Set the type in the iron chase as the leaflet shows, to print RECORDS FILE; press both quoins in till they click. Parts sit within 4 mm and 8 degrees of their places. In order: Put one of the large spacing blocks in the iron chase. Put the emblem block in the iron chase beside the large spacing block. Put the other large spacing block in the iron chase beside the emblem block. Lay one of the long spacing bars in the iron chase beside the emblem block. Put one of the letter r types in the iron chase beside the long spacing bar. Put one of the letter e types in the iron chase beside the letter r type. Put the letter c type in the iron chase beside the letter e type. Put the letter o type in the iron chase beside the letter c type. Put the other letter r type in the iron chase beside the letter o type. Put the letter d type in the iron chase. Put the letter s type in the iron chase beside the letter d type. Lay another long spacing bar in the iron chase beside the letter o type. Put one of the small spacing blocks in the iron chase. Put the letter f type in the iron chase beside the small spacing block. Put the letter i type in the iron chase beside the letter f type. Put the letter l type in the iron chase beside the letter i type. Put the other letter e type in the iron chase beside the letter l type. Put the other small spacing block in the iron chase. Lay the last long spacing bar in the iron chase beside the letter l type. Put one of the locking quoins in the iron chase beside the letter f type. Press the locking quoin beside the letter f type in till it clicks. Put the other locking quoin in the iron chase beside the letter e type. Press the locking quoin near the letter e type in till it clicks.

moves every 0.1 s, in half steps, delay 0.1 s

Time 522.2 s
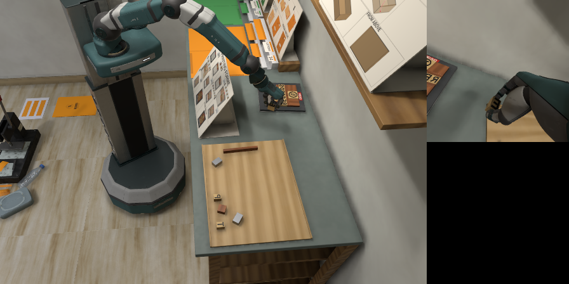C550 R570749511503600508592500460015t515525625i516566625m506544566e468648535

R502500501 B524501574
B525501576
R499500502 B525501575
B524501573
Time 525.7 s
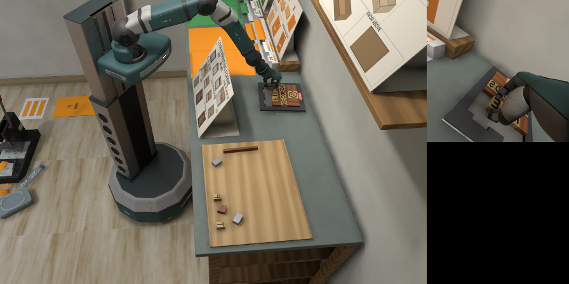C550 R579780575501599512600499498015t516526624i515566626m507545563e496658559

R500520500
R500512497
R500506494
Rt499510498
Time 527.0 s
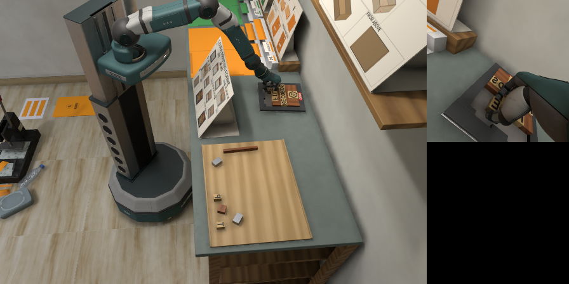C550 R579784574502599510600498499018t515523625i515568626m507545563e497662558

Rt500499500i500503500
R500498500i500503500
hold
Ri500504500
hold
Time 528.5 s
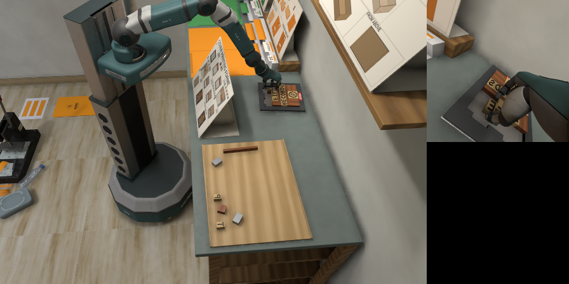C550 R578779574501599512600500497023t515521625i515574626m507545564e496658558

R455492503497500524500m500500506
R442492503495500533500m500500504
R453500502497500524500
R473512500m500500502
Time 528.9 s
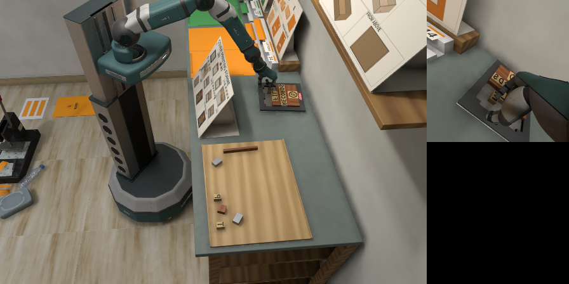C550 R569778574486598511599515496020t515522625i515572626m507543572e494653559

R487522499
R497524500
R513516501
R524504500
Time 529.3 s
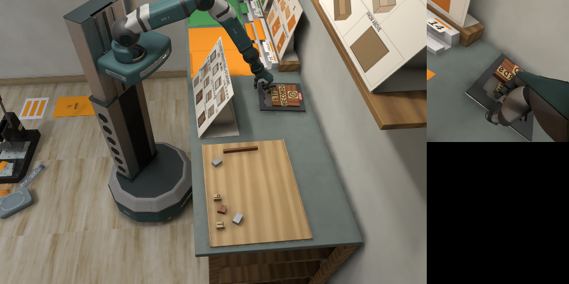C550 R565781574482598511598519496020t515522625i515572626m507543574e494654559

R528498498
R525498498
R517500499
hold
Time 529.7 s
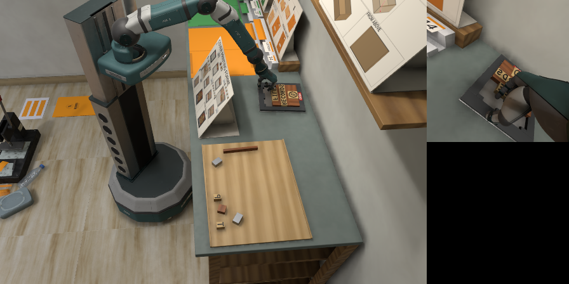C550 R571782574481598510598519496020t515522625i515571626m507543574e495658559

R503500500500500500500i500503500
Ri500504500
Ri500505500
hold
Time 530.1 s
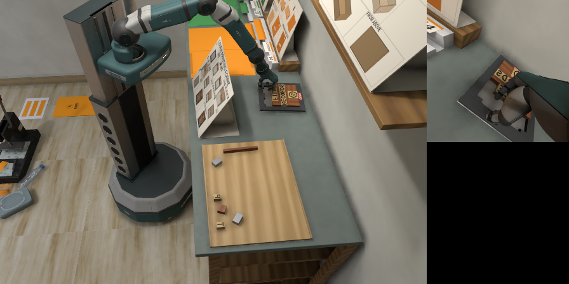C550 R572782574481598510598519496018t515522625i515568625m507543574e496659559

R498496499i499506501
R496490499i499507501
R498472496500500497500
R508452488499498492500
R526446464497498479500i500498500
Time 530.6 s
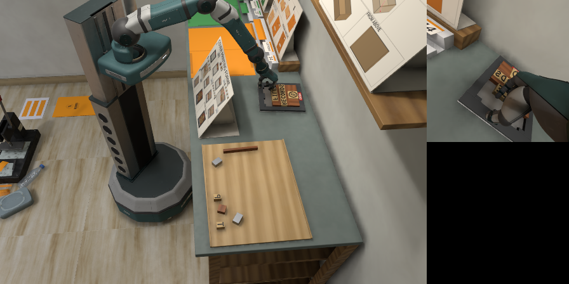C550 R571779574482598510598518496021t515522625i515574626m507543574e495656558

R542450446496500468500i500497500
R531470458498502475500i500497500
hold
R501500498
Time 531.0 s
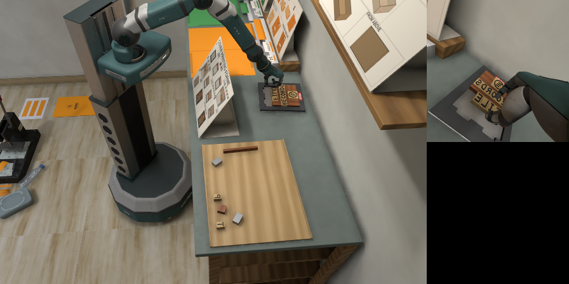C550 R578769566500600509600501496021t515522624i515572626m507543574e493650554

hold
hold
hold
hold
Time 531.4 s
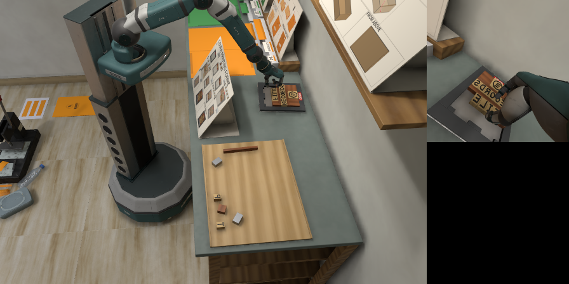C550 R578769565500600509600500496020t515522625i515572626m507543574e493650554

R497496449494500500500t500496500i500503500
R493494398489502501500
R490492375486502501500
R489492376486502501500
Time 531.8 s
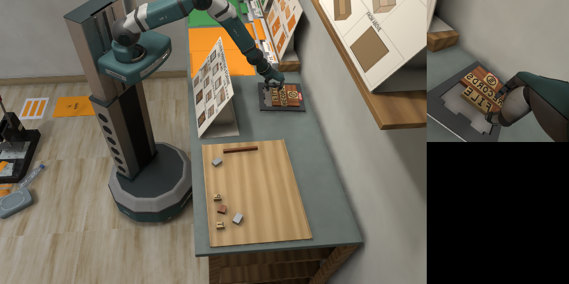C550 R578769555500600504600500495024t515520625i515574626m507543574e492648549

R490494377486502501500
R490494375486502501500
R490492372486500501500
R489492373485500502500
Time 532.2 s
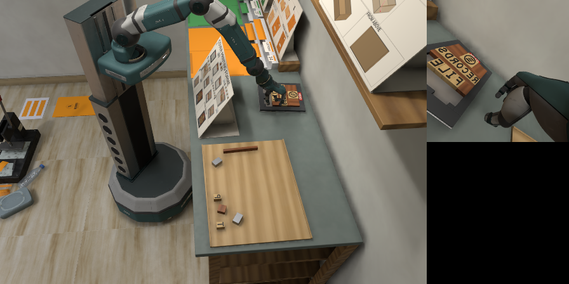C550 R576767529500600494600500494026t515518624i515575626m507543574e491647537

R490494375486502501500
R490494375484502500500
R488494373486502501500
R487494375486502501500
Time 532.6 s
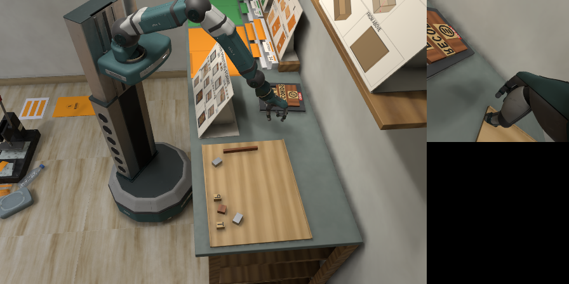C550 R574766502499599483600500493026t515518624i515575626m507543574e489648526

R479496378486502501500
R466500383486502501500
R446506392486502501500
R427512402486504501500
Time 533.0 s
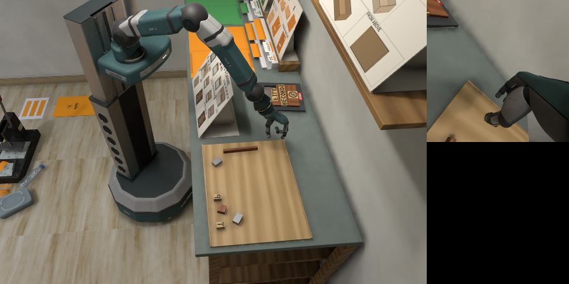C550 R569765476497596473600500491026t515518624i515575626m507543574e486650515

R418514405486504501500
R418514405486506501500
R418514405486506501500
R417514404485506502500
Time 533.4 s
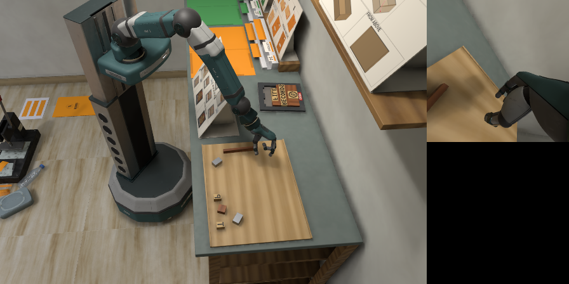C550 R553768455495593463599500487026t515518624i515575626m507543574e480650505

R417514404485508502500
R418516405486508504500
R417516404486508504500
R417514404485510502500
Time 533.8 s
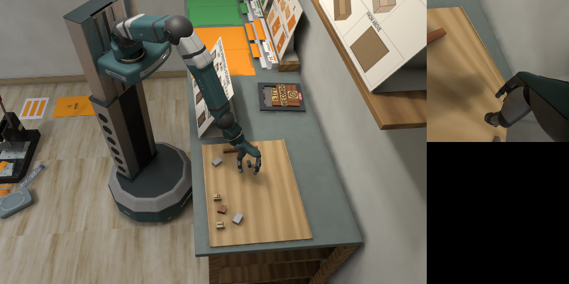C550 R536771435492588454598500482026t515518625i515575626m507543574e473651495

R418514405485510502500
R420518409486510504500
R436528428489508504500
R454534449493506502500
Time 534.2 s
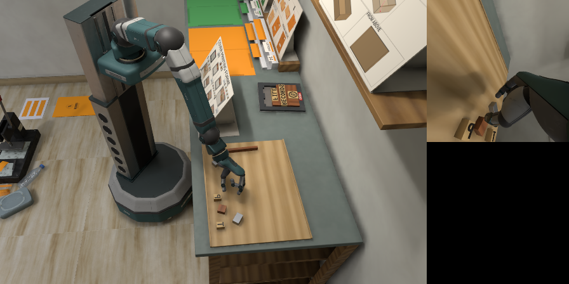C550 R519774414486583446597500475026t515518624i515575626m507543574e466656486

R475524473
R492508491497500500500
hold
hold
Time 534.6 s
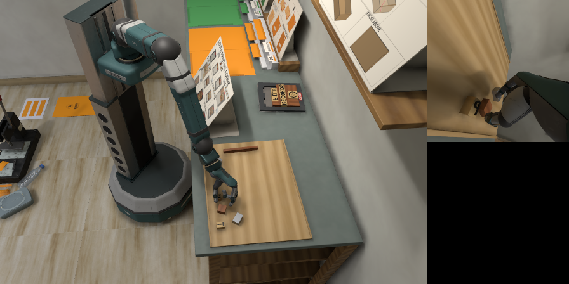C550 R513779407484581443596500473026t515518624i515575626m507543574e463661482

hold
R497512495
R495522488499500502500
R495526485496500502500
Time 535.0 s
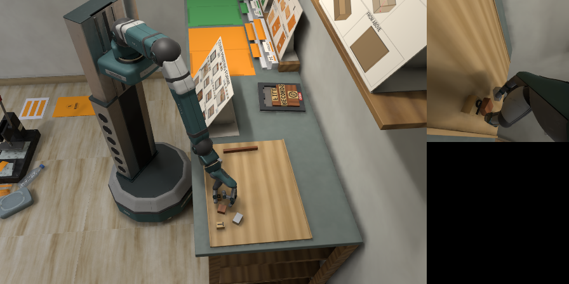C550 R513780407484581443596500473026t515518624i515575626m507543574e463662482

R496524486
R497516492
hold
hold
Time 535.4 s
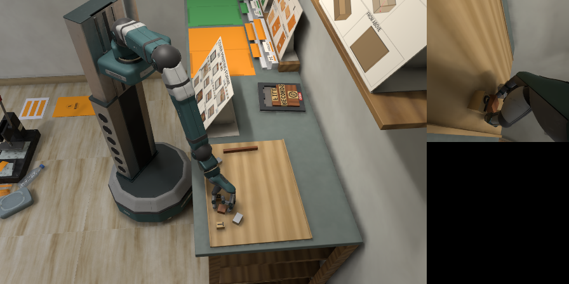C550 R512785404483580442596500473026t515518624i515575626m507543574e463667480

hold
Rt500506500i500494500
hold
Rt500506500i500494500
Rt500505500i500493500
Rt500505500i500493500
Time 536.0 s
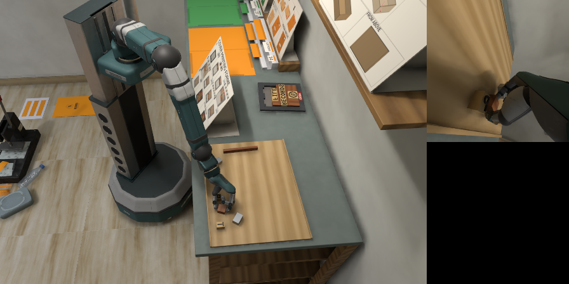C550 R512785404483579442596500473017t515524625i515570626m507543574e463667480

Rt500500499i500498500
Rt501504499i501495498m500500499
Rt501506499i501494498m500500497
Rt501507499i501494498
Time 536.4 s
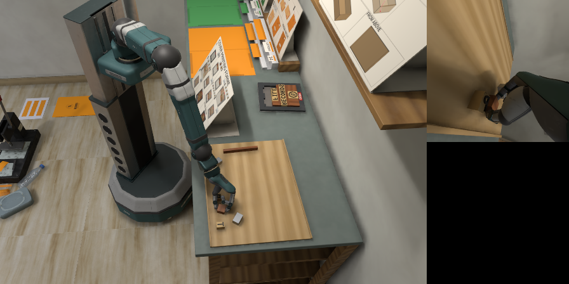C550 R512785404483579442596500473015t515525624i515567626m507543574e463667480

Rt500507499m500500497
Rt500506499m500500497
Rm500500497
hold
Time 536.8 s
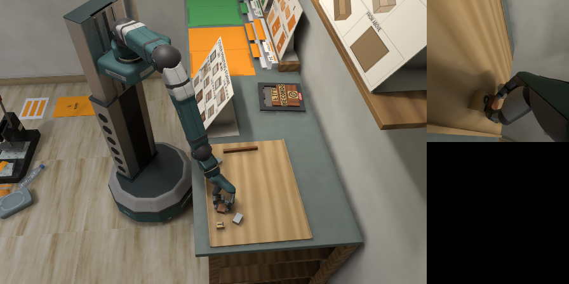C550 R512785404483579442596500473015t515525625i515566625m507544570e463667480

Rm500500497
hold
R501500498508508497500
R502498494526522491500
R501498493537534485500
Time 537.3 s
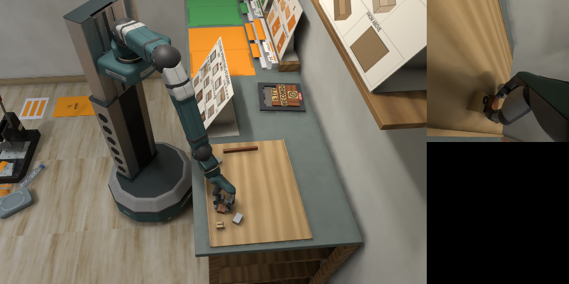C550 R512785404483583446595500469015t514525625i515566625m507544566e463667480

R499498492540540482500
R498498493536544481500
R498498493533544478500
R498498493528546477500
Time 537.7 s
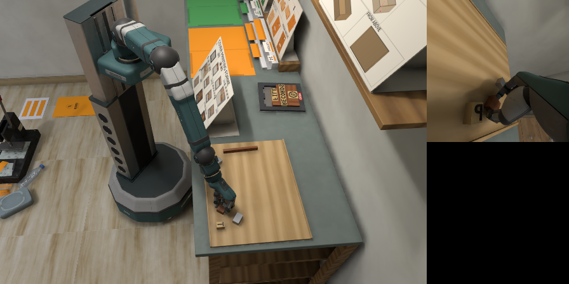C550 R512785404484596477581500442014t514525625i515566625m507544566e462668479

R497500495525546474500
R495500496522548474500
R495500496521548473500
R494502495518548470500
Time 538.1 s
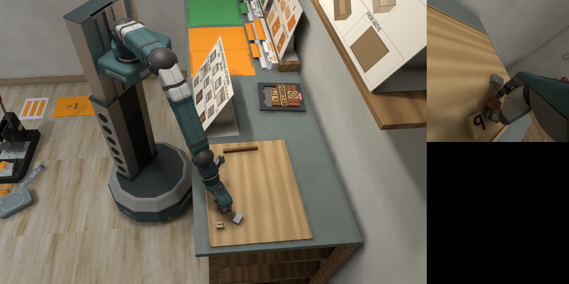C550 R512785403498600499556500417015t515525625i515566625m507544566e460669478

R493502499513548469500
R494500500510536474500
R497500500505518488500
R498490499t502506498i500495499m500501500
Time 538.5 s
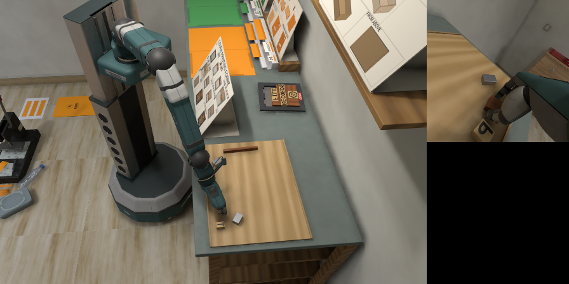C550 R511785403519598506529500404015t515525625i515566625m507544566e459668477

R500476500
R502460501496490507500
R504454501493474518500
R522462517491468519500
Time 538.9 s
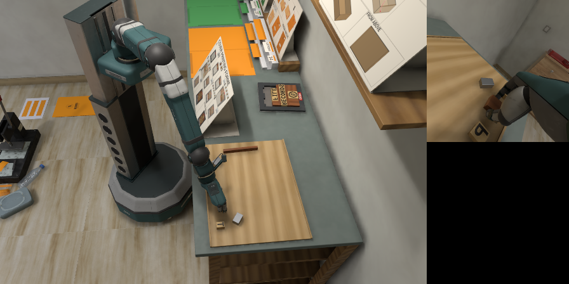C550 R511779403515599505534500406015t516526624i515566625m507544566e458664478

R553480549496474510500
R577494573500480503500
R585498579500482500500
R583498581501482498500t499506499i501494499
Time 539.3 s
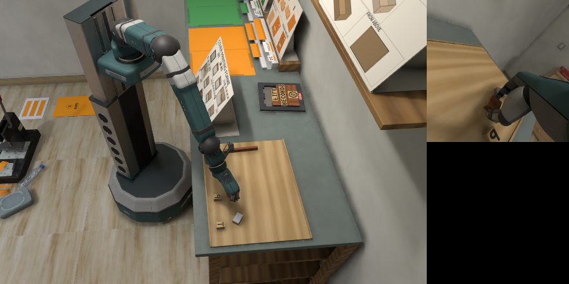C550 R523775414508600505551500414015t516526624i515566625m507544566e463659482

R583498581501482498500
R585500582501482498500
R585500582501482498500
R584498581501482498500
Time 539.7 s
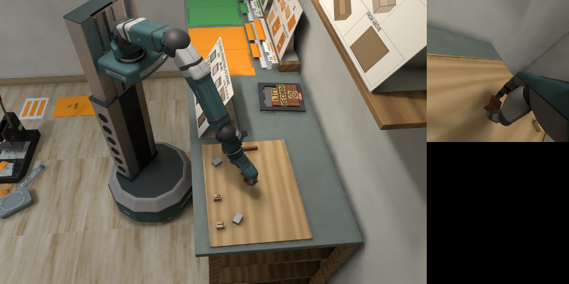C550 R540775431507600506562500421015t515526624i515567626m507544566e472658490

R583498581501482498500
R585498582501482498500
R585498582501482498500
R585498582501482498500
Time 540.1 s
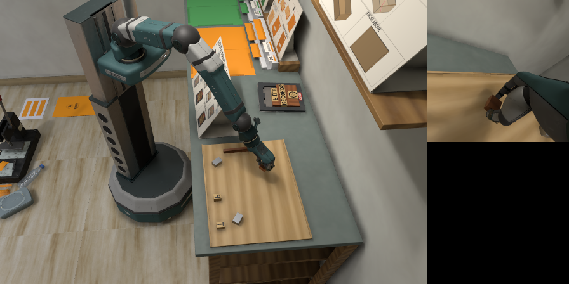C550 R558774448507599507572500430015t515526624i515567626m507544566e480660498

R585498582501484498500
R565498565501488498500
R531500532
hold
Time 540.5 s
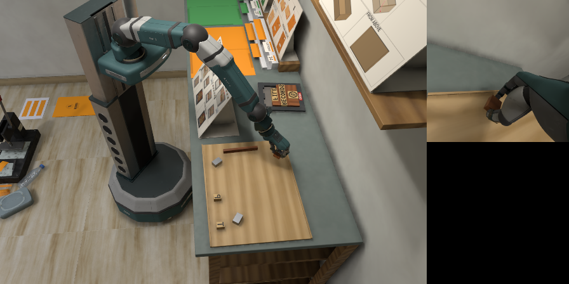C550 R573774463506599509579500438015t515526624i515567626m507544566e487664506

hold
hold
R471494464500506500500
R439488423500514500500
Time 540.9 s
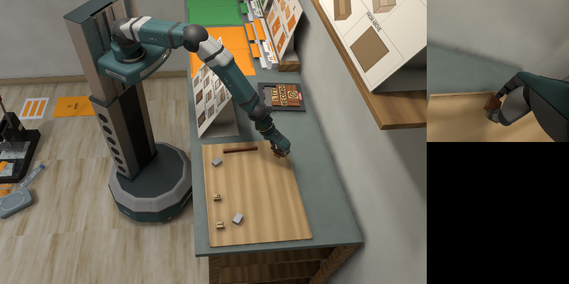C550 R573774463507599509578500438015t515526624i515567626m507544566e487665507

R427486407500518500500
R426486409500518500500
R426486409500520500500
R424488407500520500500
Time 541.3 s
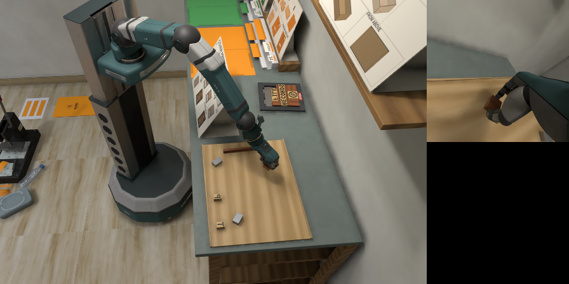C550 R558771443508599507569500428015t515526624i515567626m507544566e480660499

R424488405500518500500
R426486406500518500500
R424486407500518500500
R424486407500518500500
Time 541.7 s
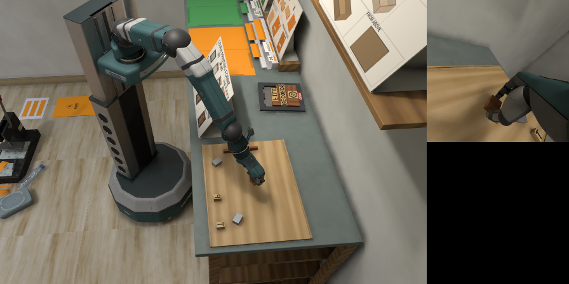C550 R542768423509599506558500418015t515526624i515567626m507544566e472659490

R423488406500518500500
R424488407500518500500
R424486407500518500500
R424486407500516500500
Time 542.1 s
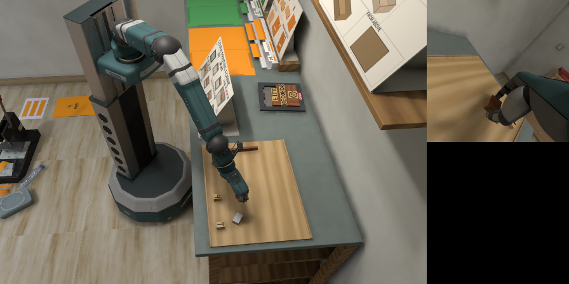C550 R526766404510599505546500411015t515526624i515567626m507544566e464660483

R424488407500516500500
R424488407500516500500
R424488407500516500500
R429486414498514499500
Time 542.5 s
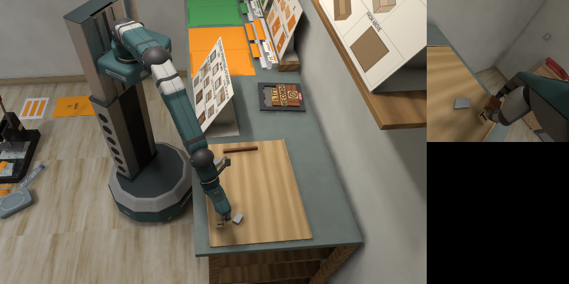C550 R510763384510599505535501406015t515526624i515567626m507544566e456666476

R454492446498508499500
hold
R497500497500500500500
hold
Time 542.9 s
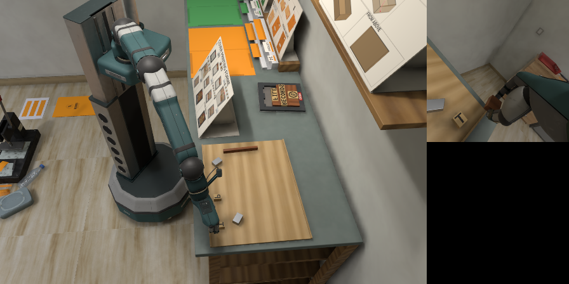C550 R503762375510599504529500404015t515526624i515567626m507544566e451672472

hold
hold
hold
B497500502
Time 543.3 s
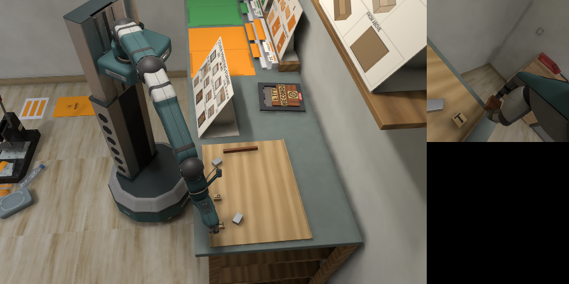C550 R503762375510599504529500404015t515526624i515567626m507544566e451673472

B488500507
B476500514
R496494504499500499500 B463499521
B453499528
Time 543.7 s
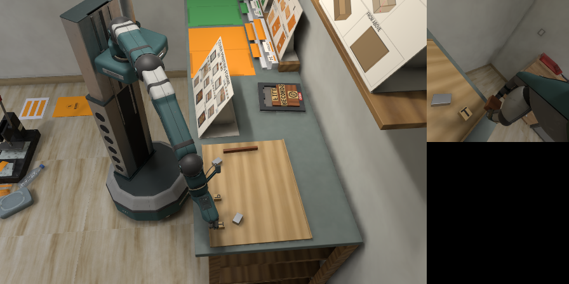C550 R502762381510599504532501405015t515526624i515567626m507544566e448673475

R500498503 B445498532
R500500500 B439498535
B436498536
B437498535
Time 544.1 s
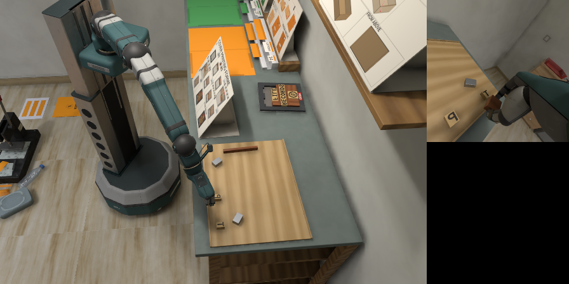C550 R497762403510599504541500409015t515526624i515567626m507544566e436672491

B440498534
B445498531
B453499526
B464499520
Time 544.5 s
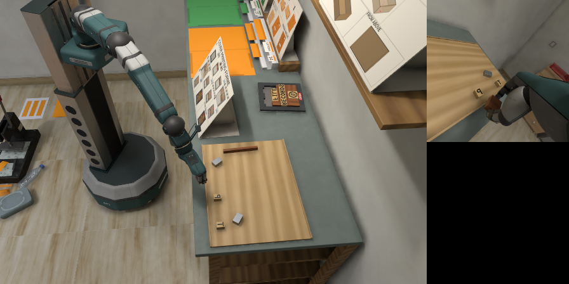C550 R490761426510599505550500414015t515526624i515567626m507544566e419672507

B475500514
R503502498 B489500507
R501502497 B503500506
Rt501505500 B517500516
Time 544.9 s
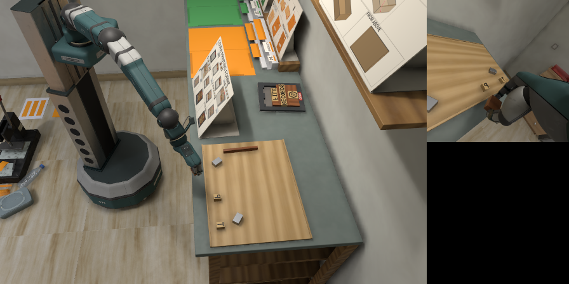C550 R486761433510599506553500415015t515526624i515567626m507544566e411672513

B531501529
R506502501 B543501541
R505502501 B552502549
R503502501 B559503556
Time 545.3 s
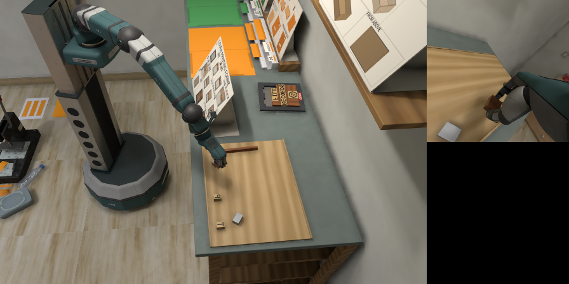C550 R514761443509599507561500420015t515525625i515566625m507544566e428672516

B562503559
R501500502 B561503557
B558503554
B550502547
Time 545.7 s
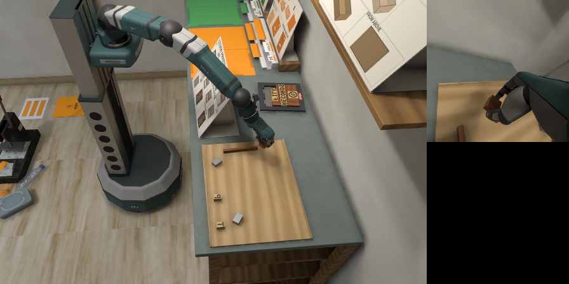C550 R562762470507599508574500432015t515525625i515566625m507544566e463672526

B540502537
B528501526
R496496499 B514501512
R495498495
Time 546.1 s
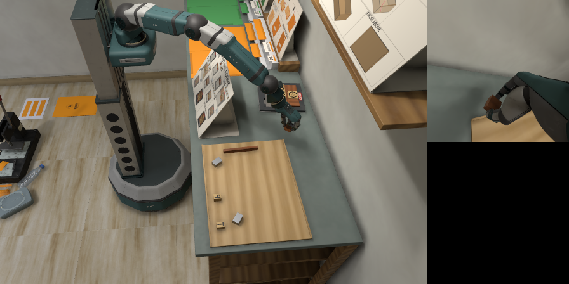C550 R587762490506599509580500440015t515525625i515566625m507544566e487672537

hold
hold
hold
R502500502
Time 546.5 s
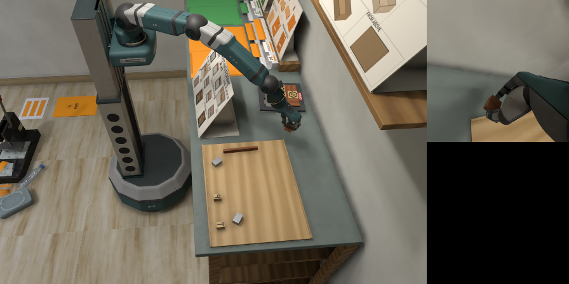C550 R586762489507599509580500440015t515525625i515566625m507544566e487672537

hold
hold
hold
R496508554498492500500 B500500500
